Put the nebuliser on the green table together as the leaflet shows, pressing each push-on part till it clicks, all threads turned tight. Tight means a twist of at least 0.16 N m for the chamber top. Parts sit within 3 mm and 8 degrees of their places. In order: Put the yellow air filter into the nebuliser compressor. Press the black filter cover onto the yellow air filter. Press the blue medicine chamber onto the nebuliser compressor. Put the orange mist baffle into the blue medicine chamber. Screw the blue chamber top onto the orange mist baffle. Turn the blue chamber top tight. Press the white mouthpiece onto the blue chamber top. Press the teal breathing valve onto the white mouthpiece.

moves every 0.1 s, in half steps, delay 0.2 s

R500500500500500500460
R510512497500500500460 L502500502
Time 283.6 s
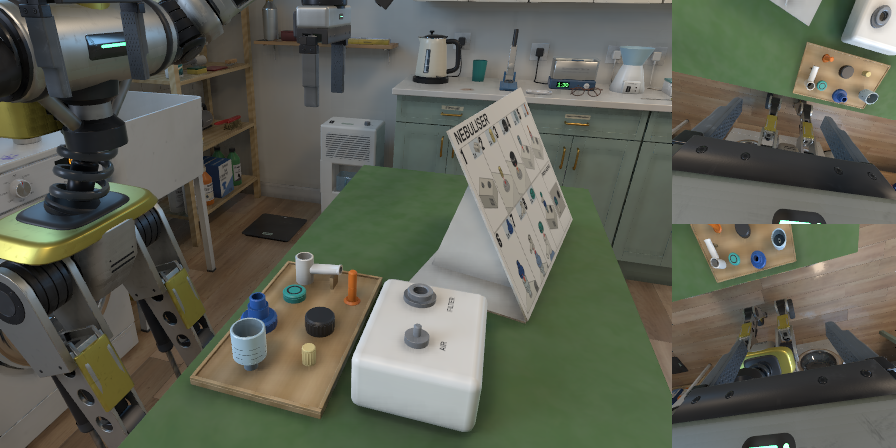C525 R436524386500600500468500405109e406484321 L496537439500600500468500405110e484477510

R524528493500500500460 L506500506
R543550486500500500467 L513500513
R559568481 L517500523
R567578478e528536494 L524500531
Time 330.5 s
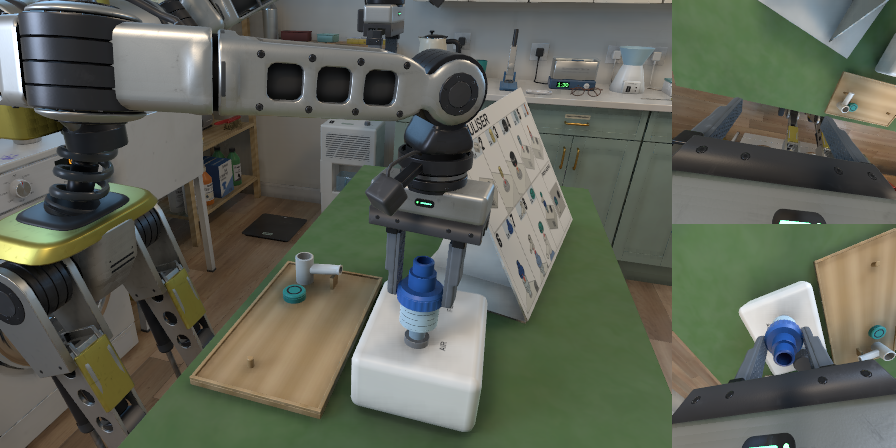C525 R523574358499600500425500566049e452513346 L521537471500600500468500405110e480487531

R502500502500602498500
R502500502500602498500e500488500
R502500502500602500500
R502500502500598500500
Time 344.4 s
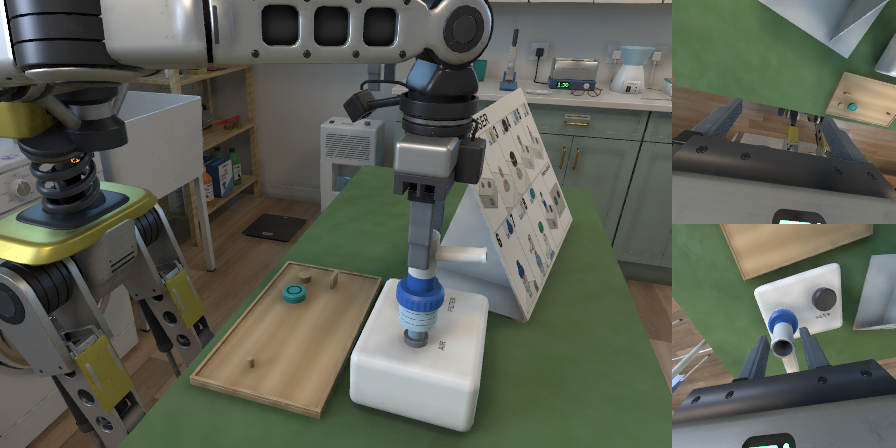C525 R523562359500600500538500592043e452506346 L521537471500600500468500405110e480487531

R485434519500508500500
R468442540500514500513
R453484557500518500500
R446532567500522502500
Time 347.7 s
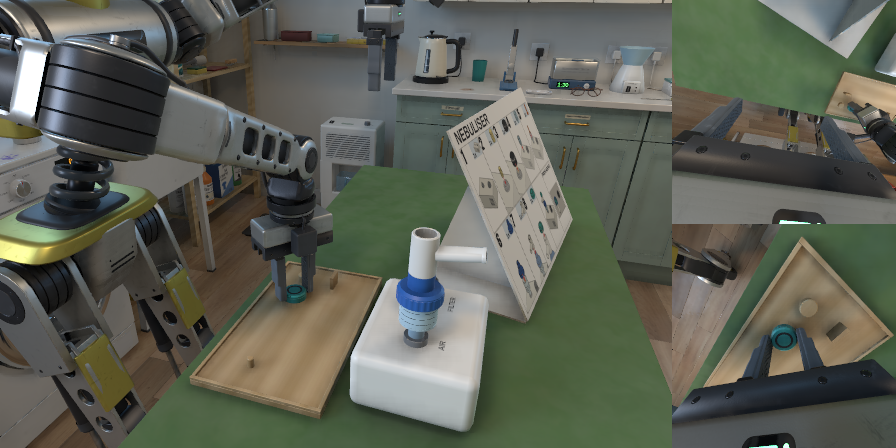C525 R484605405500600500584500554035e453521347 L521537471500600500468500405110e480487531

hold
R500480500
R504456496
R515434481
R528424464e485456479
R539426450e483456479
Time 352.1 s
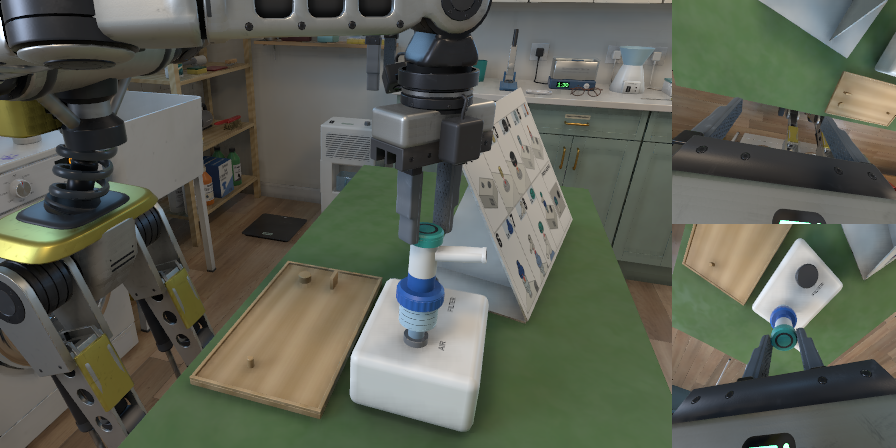C525 R523556358502600500584499554035e451503346 L520537472500600500468500405110e480487531

hold
R500500500
hold
hold
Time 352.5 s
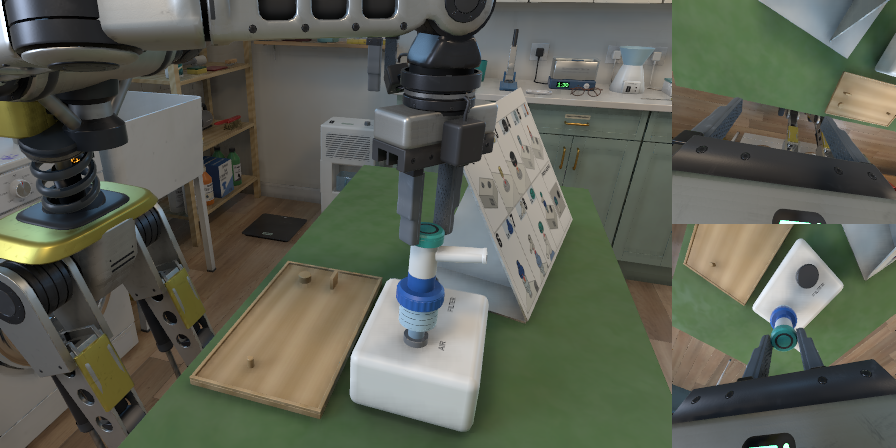C525 R523556358501600500584500554035e451503346 L521537471500600500469500405110e480487531

R500498500500500502500
hold
hold
hold
hold
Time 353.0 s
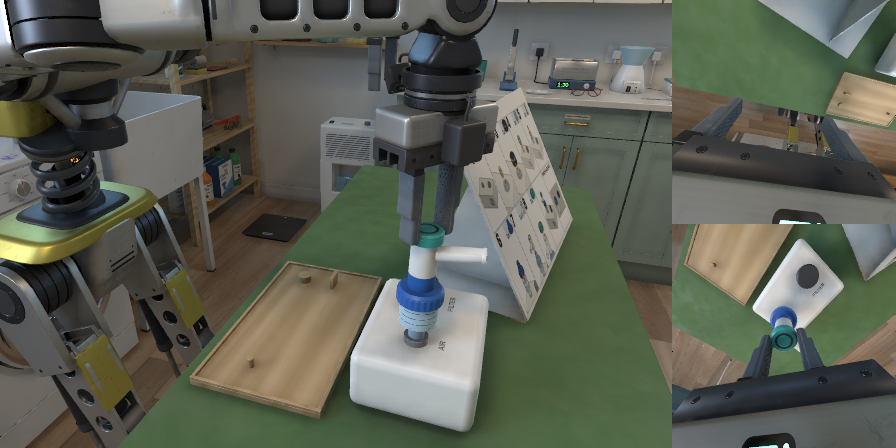C525 R523556358500600500584500554035e452503347 L521537471500600500468500405110e480487531

R498496500
hold
R498496500500500500500
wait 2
R500496500500500500515
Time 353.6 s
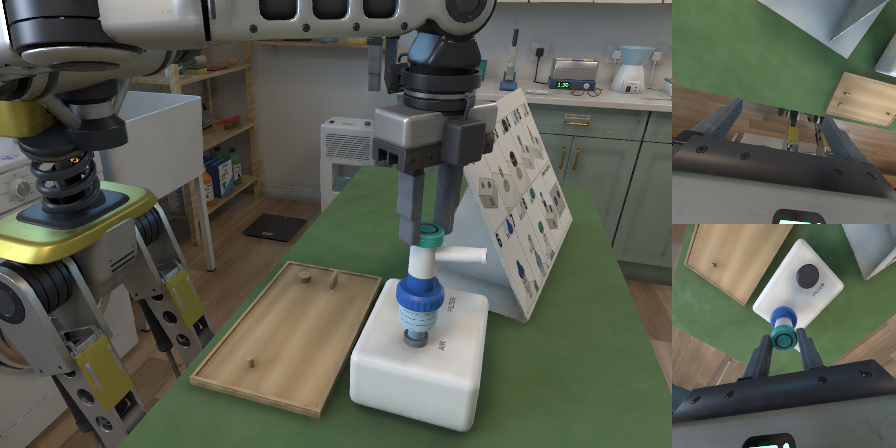C525 R523556358500600500584500554035e451503346 L521537471500600500468500405110e480487531

R500498500
hold
hold
hold
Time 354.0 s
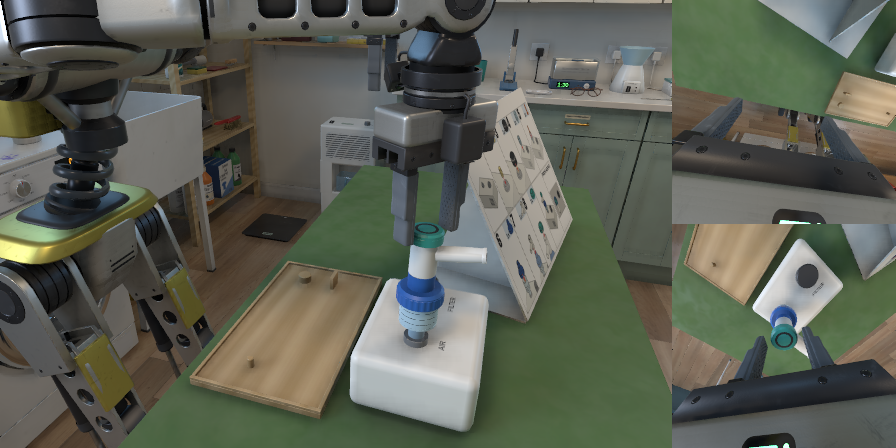C525 R523556358500600500584500554050e451503346 L521537471500600500468500405110e480487531

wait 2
R500482500500500500540
R496464500500500500540
R476450505500500500540
R453450511500500500524
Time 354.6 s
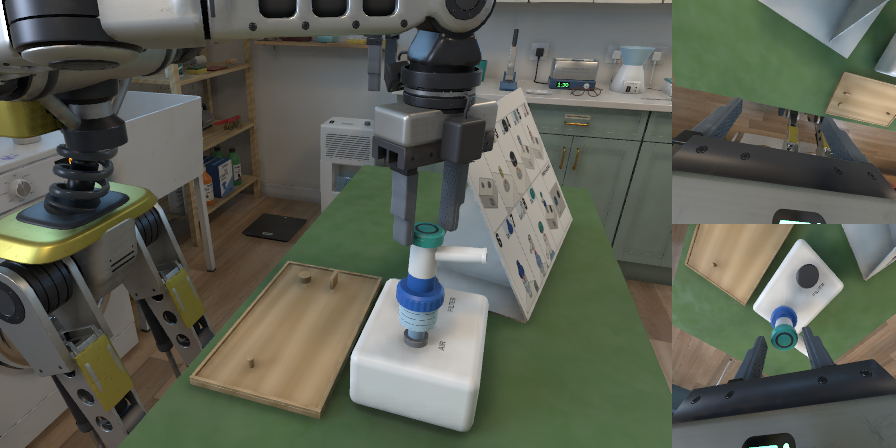C525 R522552358500600500584500554086e451501347 L521537471500600500468500405110e480487531

R431466516
R417488519
R413502519
R415504519
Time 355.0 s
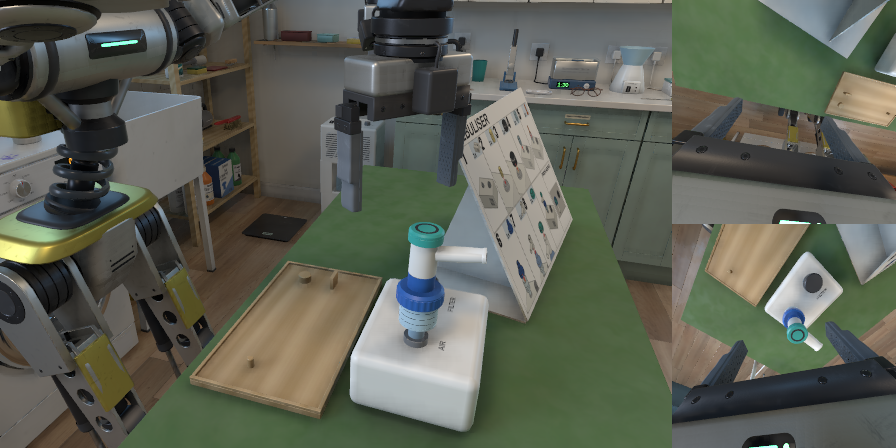C525 R511545361501600500584499554110e441496336 L521537471500600500468500405110e480487531

R431504516
R451504511
R474502505
R490500503
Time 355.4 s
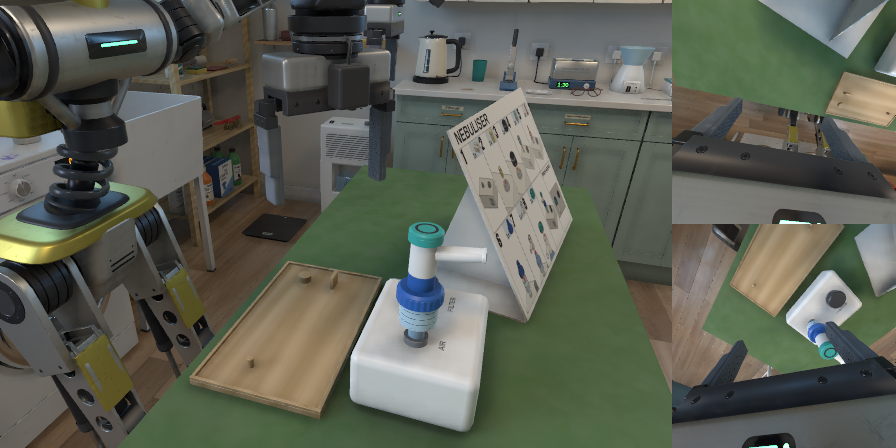C525 R495546364501600499584499554110e432496328 L521537471500600500468500405110e480487531

hold
hold
hold
hold
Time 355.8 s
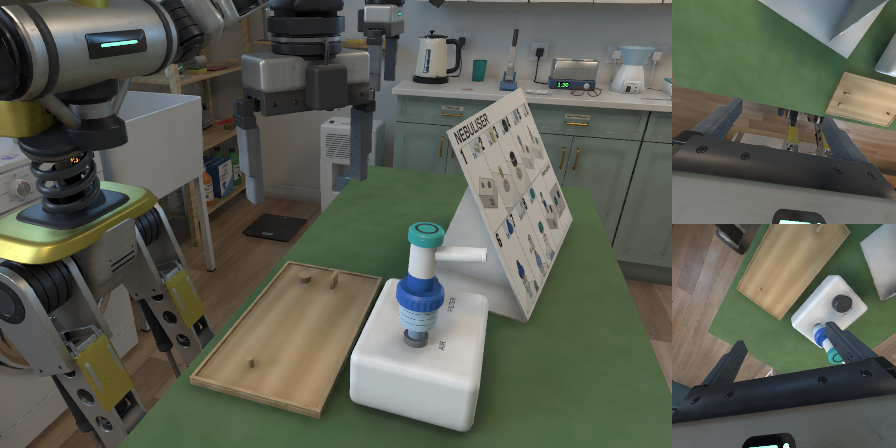C525 R493546364501600500584500554110e431496328 L521537471500600500469500405110e480487531

hold
hold
hold
hold
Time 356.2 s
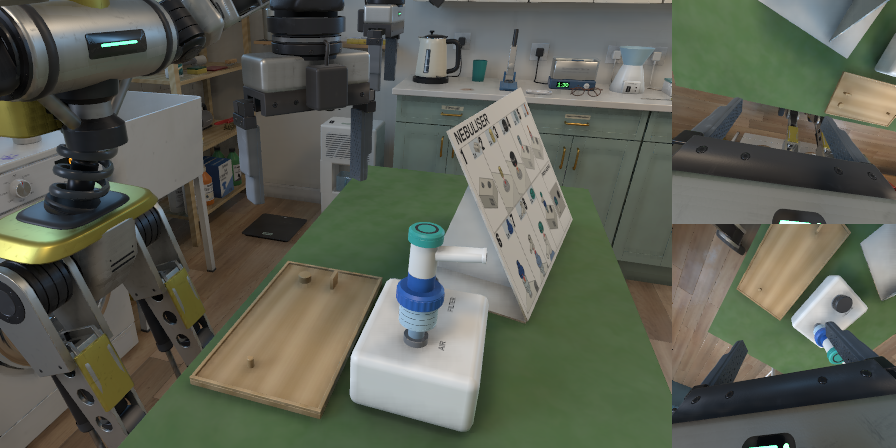C525 R493546364500600500584500554110e431496328 L521537471500600500468500405110e480487531

hold
hold
hold
hold
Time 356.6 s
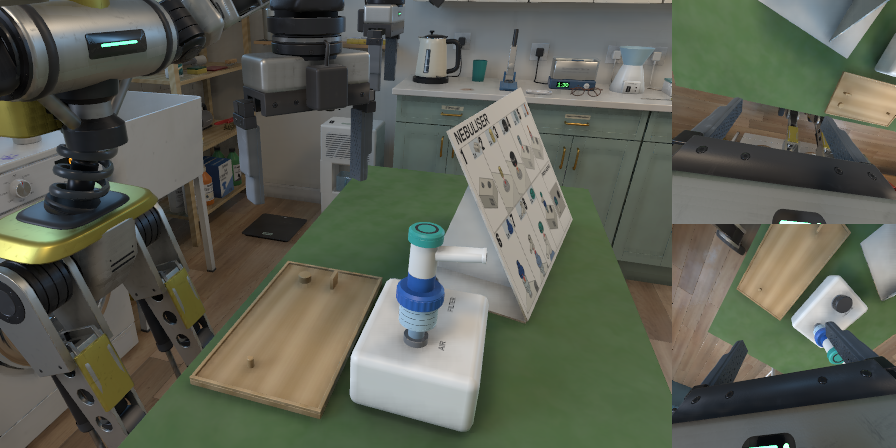C525 R493546364500600500584500554110e431496328 L521537471500600500468500405110e480487531

done
